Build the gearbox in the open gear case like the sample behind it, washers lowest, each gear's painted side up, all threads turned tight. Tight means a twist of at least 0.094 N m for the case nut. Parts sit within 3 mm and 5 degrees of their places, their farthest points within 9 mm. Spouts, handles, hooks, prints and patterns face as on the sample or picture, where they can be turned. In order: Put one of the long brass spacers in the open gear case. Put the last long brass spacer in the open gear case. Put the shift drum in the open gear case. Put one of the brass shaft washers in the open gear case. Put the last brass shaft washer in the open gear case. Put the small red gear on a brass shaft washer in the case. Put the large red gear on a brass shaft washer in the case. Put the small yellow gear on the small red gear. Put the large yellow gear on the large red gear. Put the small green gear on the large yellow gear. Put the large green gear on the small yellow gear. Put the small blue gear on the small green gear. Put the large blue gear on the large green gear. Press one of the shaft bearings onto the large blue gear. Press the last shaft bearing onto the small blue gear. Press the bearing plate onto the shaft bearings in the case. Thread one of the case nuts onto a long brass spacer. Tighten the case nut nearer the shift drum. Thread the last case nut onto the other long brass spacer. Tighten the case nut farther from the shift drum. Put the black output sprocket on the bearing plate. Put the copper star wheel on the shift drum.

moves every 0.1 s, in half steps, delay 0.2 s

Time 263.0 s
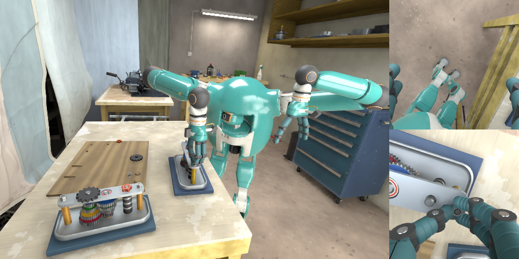C521 R507593413500600500529500404000t500491645i512507646m488509647e459525469 L599569430500600500410500457126t500575645i512426647m488426647e672526436

R500498500500540500500
R500498500498538500500m500485493
R500498500498536500500e502490502
R500498500500536500500
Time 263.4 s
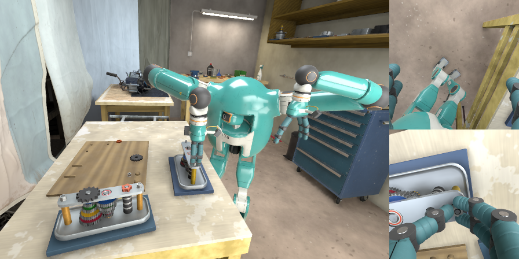C521 R508593413500600500500500400000t500491645i512507646m488509647e459525469 L599568430500600500410500457126t500575645i512426647m488426647e672526436

R500498498500538498500
R500498500500538498500
R500498500500538500500
R500498500500536500500
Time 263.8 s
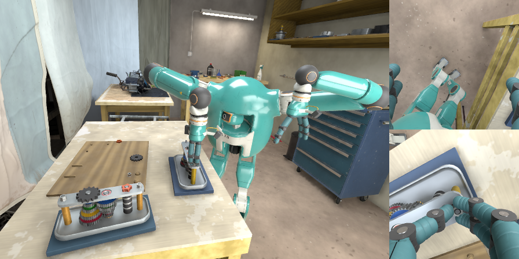C521 R508593413500600500473500404000t500491645i512507646m488509647e459523469 L599568430500600500410500457126t500575645i512426647m488426647e672526436

R500498500500536500500e506488500
R500498500500534500500
R500498500500526500500
R500498500500516500500
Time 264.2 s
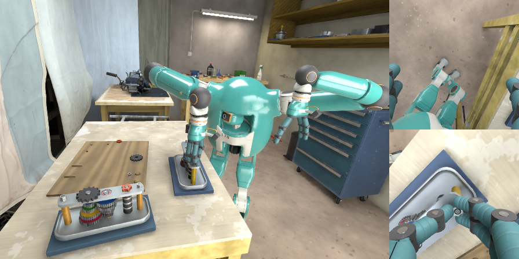C521 R508593413500600500448500415000t500492645i512507646m488509647e460522469 L599569430500600500410500457126t500575645i512426647m488426647e672526436

R500500500500500500500
hold
hold
hold
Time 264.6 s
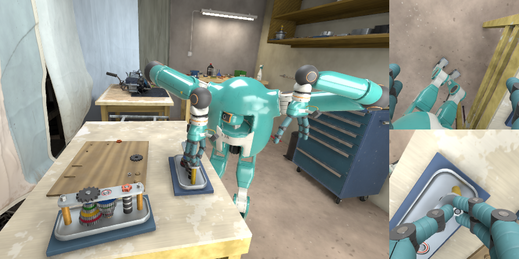C521 R508593413500600500442500419000t500492645i512507646m488509647e460522469 L599568430500600500410500457126t500575645i512426647m488426647e672526436

hold
R500500500500502500500
R500500500500516500500
R500498500500528500500
R500498500500522500500
hold
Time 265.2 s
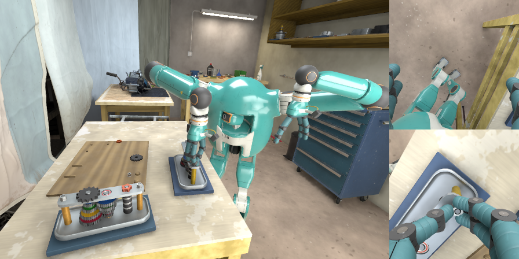C521 R508593413500600500436500423000t500492645i512507646m488509647e461522469 L599568430500600500410500457126t500575645i512426647m488426647e672526436

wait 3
R498498500
hold
hold
R498498500500508498500
R498498500500516498500
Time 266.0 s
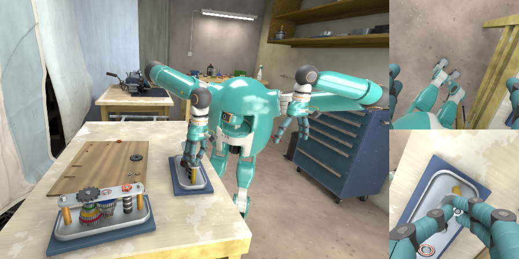C521 R508593413500600500432500427000t500492645i512506646m488509647e461522469 L599568430500600500410500457126t500575645i512426647m488426647e672526436

R498498500500512500500i500488494
hold
hold
R498498500500502500500t500516492i500491495m500487494
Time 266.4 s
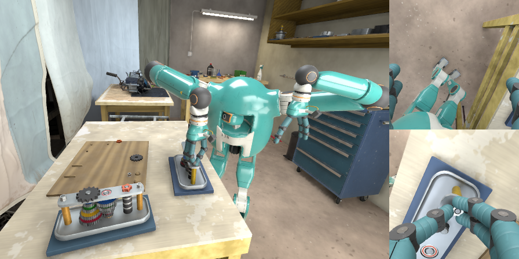C521 R508593413500600500427500432000t500491645i512506646m488509647e461522469 L599568430500600500410500457126t500575645i512426647m488426647e672526436

Rt500505496i500500498m500496497
Rt500493499i500509500m500506499
Rt500489500i500513501m500509500
Rt500489501i500514502m500509500
Rt500493501i500511501
Rt500498500i500503500m500502500
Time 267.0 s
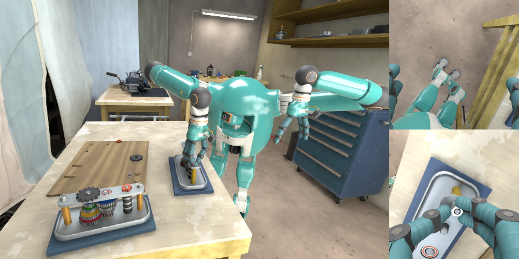C521 R508593413500600500427500432014t500483645i512515646m488516646e461521469 L599568430500600500410500457126t500575645i512426647m488426647e672526436

Ri500499500
R500490500
R500470502
R490460504500496500500
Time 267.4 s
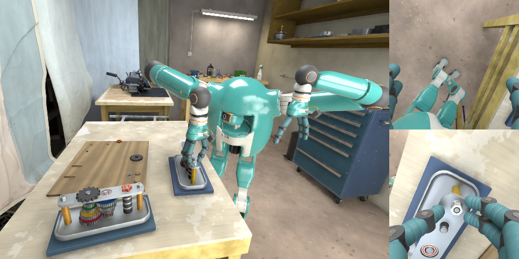C521 R508593413500600500427500432023t500480645i512520647m488519646e461521470 L599568430500600500410500457126t500575645i512426647m488426647e672526436

R474466505500492500500
R454486507500488500500e475492525
R436512511500482500500e463502533
R420532514500478500500
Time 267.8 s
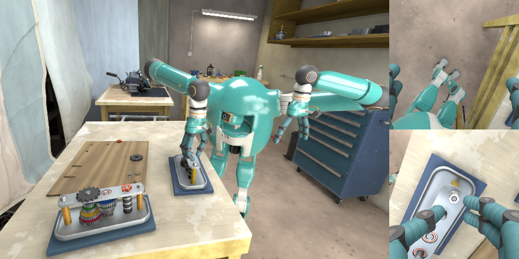C521 R504586414500600500429500429022t500480645i512519647m488519646e458519473 L599568430500600500410500457126t500575645i512426647m488426647e672526436

R410542516500474500500
R404544518500472500500
R402544518500472502500
R404544516500474502500e463522541
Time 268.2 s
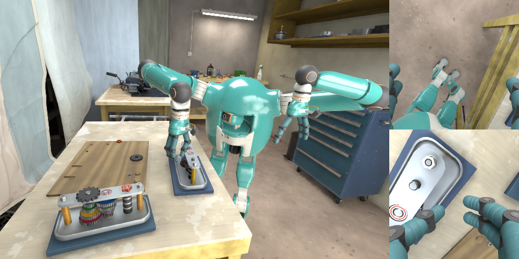C521 R487592417500600500442500418022t500480645i512519647m488519646e447524482 L599568430500600500410500457126t500575645i512426647m488426647e672526436

R404544516500474500500e469518537
R404542518500472500500
R406542516500472502500
R412542516500474502500
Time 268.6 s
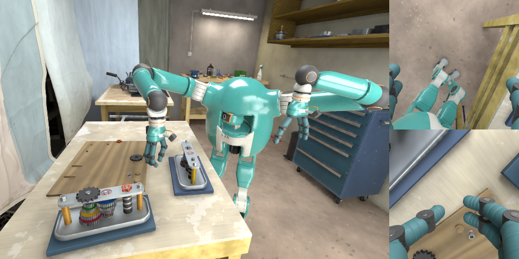C521 R466602421501600500460500408022t500480645i512519647m488519646e440528491 L599568430500600500410500457126t500575645i512426647m488426647e672526436

R422534514500478500500
R438526511500482500500
R456520507500488502500
R474512503500492502500
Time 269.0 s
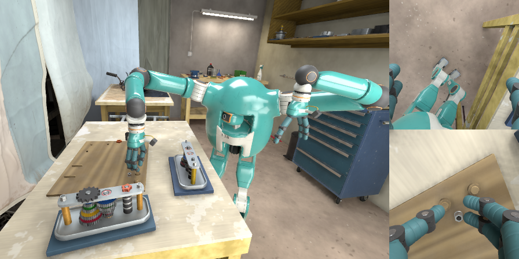C521 R448610424501600500477500403022t500480645i512519647m488519646e436533496 L599568430500600500410500457126t500575645i512426647m488426647e672526436

R488504502
hold
hold
hold
